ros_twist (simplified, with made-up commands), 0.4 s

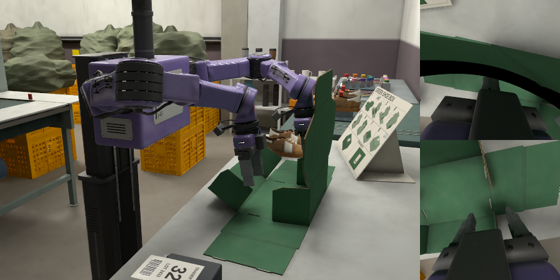R 441 -120 118, 18 0 -98, -5 -100 0, 70. L 548 135 116, 14 0 -99, -5 -100 -1, 0. Base. Camera 700 -1085 508, -36 89 -28, 93 37 -1

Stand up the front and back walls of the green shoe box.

right_twist: {linear: {x: -0.113, y: 0.003, z: -0.116}, angular: {x: -0.01, y: 0.01, z: 0.00}}
right_gripper: {position: 0.060}
left_twist: {linear: {x: 0.000, y: 0.000, z: 0.000}, angular: {x: 0.00, y: 0.00, z: 0.00}}
left_gripper: {position: 0.000}
cmd_vel: {linear: {x: 0.000, y: 0.000}, angular: {z: 0.000}}
